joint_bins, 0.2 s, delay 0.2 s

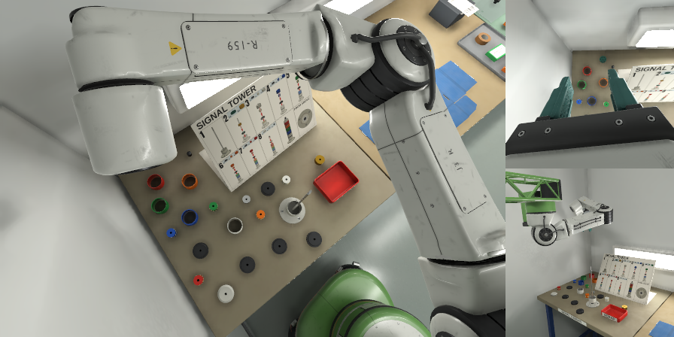R joints 31 99 -73 96 -111 89 60, 901 151 462, 58 2 -81, 4 -100 0, 55. Torso joints 498. Base. Camera 615 145 860, 22 -25 -94, -69 -72 2

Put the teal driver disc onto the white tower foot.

128 128 128 128 128 128 128 149 128 131 129 128
